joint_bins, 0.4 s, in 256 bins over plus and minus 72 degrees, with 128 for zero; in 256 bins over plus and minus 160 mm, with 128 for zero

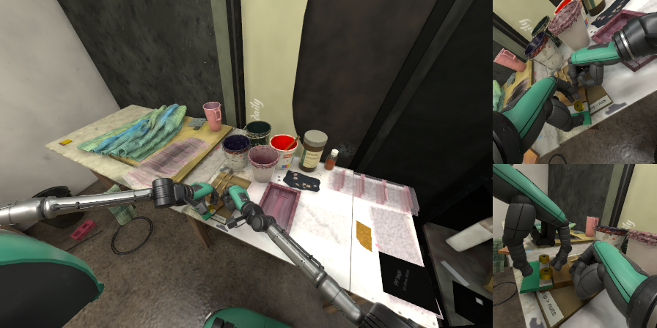R joints 33 -3 -59 61 65 -3 -12, 482 250 35, 12 72 -69, 77 37 52, 0, tips 21 44 80, 17 47 124, 6 44 75, -10 40 66, -22 38 60. L joints 36 80 -63 122 31 -39 54, 422 275 59, -1 -2 -100, -98 19 0, 34, tips 15 -23 124, 24 -71 125, 6 -71 125, -10 -40 66, -22 -40 59. Torso joints 238. Base. Camera 139 25 594, 69 23 -69, 29 -96 -4

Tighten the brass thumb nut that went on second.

129 128 127 127 129 129 128 0 128 128 128 128 128 128 128 128 128 128 128 128 128 128 128 126 102 134 128 109 58 195 90 128 128 128 128 128 128 128 128 128 128 128 128 128 128 128 129 128 128 128
